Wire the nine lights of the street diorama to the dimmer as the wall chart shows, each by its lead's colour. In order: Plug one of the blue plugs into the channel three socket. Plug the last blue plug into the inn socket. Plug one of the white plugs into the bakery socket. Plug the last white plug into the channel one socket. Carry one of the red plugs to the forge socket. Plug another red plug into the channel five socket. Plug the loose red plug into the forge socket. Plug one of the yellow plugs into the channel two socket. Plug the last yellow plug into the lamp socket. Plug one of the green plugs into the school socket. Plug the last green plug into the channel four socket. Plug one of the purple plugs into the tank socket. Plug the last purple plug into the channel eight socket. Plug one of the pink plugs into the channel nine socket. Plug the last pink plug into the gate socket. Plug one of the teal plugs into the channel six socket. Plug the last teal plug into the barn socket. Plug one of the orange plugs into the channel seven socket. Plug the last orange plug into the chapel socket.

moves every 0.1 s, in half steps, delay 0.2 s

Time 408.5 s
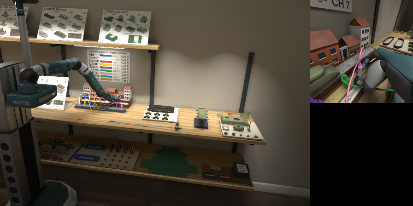C520 R409695774493576564598493518001t520535607i519558608m507545563e349590691

Rt498492501i498509500m500501507
Rt498491502i498509501m500500506
Rt499495499i499504500
Rt500499499
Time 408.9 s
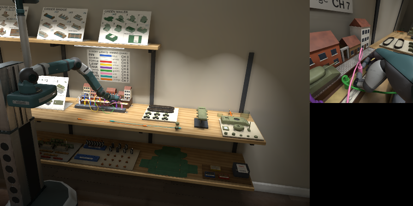C520 R409694774493576564598493518011t518528608i518566608m507544572e349590691

R500498496i500499500
R503492484500502500500
R505478473500504500500
R504452475
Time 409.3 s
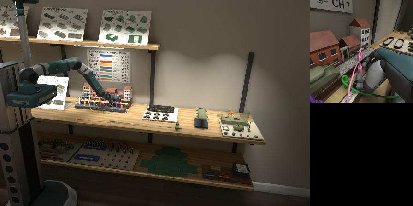C520 R409694773494576564598493518012t518527607i517566608m507544575e349589691

R501426485
R498404490
R493390488
R476394469
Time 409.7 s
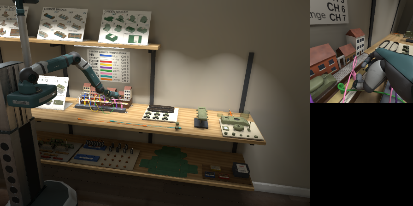C520 R410680769495576565598493516012t518527607i517566608m507544575e348575687

R455408448
R444436435500500500500
R443462433
R451478443
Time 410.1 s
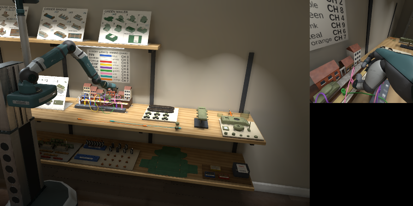C520 R402660759496576565598492516012t518527607i517566608m507544575e342554680

R461484459499500503500
R477492479
hold
hold
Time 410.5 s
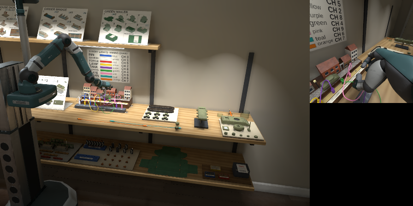C520 R394657750495576564599493515012t518527607i517566608m507544575e338545675

hold
B501500500
B509500500
B524500500
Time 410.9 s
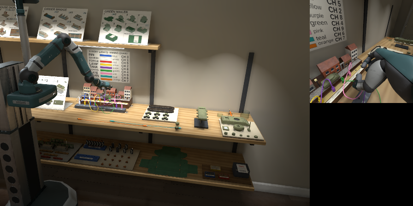C520 R394657750495576564599493515012t518527607i517566608m507544575e338545675

B540500499
B550500499
B552500499
B547500499
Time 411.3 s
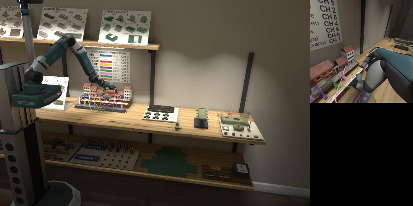C520 R409657747495576564599493515012t518527607i517566608m507544575e353546673

B534500500
B518500500
hold
hold
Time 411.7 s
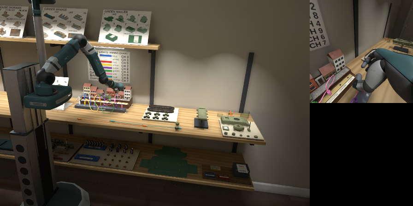C520 R425657745495576564599494515012t518527607i517566608m507544575e368546671

hold
hold
hold
hold
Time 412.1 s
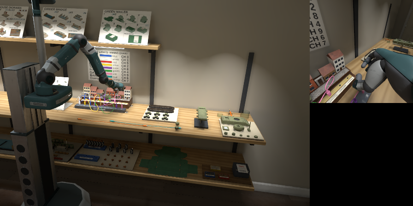C520 R424657745495576564599493515012t518527607i517566608m507544575e368546671

R498504490500506511500
R501510480498514522500
R502516471495520532500
R503518467494524536500
